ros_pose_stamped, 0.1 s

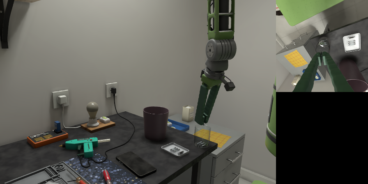R 449 55 123, 29 -27 -92, 27 94 -19, 2. Camera 16 879 441, 69 -69 -23, -71 -71 2
pose: {position: {x: 0.4487, y: 0.0549, z: 0.1234}, orientation: {x: 0.118, y: 0.972, z: -0.120, w: 0.161}}
gripper: {position: 0.0019}

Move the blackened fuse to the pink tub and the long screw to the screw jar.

pose: {position: {x: 0.4486, y: 0.0549, z: 0.1236}, orientation: {x: 0.118, y: 0.972, z: -0.119, w: 0.162}}
gripper: {position: 0.0209}
